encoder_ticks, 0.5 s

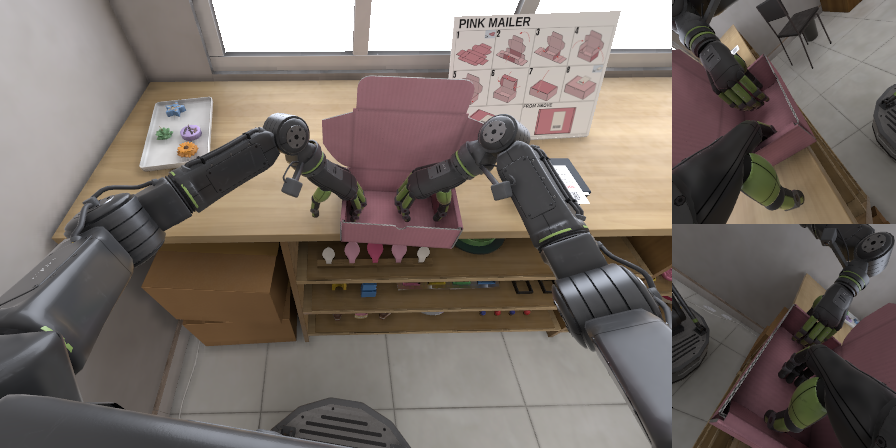R joints 52 16 -35 59 73 -90 -72, 545 -108 832, -1 0 -100, -9 100 0, 48, tips 17 9 125, 21 72 126, 4 72 125, -12 73 122, -28 75 109. L joints 59 25 -63 73 81 -70 -46, 530 75 821, 0 10 -100, -13 99 10, 68, tips 15 -5 125, 21 -89 126, 4 -87 125, -12 -90 122, -28 -91 108. Torso joints 409. Base. Head 8 53. Camera 93 11 1370, 60 8 -80, 14 -99 0
2645,2233,1647,2720,2879,1023,1225,48,17,9,125,21,72,126,4,72,125,-12,73,122,-28,75,109,2716,2330,1336,2874,2967,1256,1526,68,15,-5,125,21,-89,126,4,-87,125,-12,-90,122,-28,-91,108,409,0,0,2048,2140,2650

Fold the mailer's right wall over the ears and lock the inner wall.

2643,2237,1650,2712,2879,1026,1218,44,15,14,123,21,72,126,3,72,126,-12,74,122,-27,74,109,2714,2324,1317,2857,2946,1248,1531,66,15,-5,125,21,-81,126,5,-90,125,-12,-90,122,-27,-92,109,408,0,0,2048,2141,2649
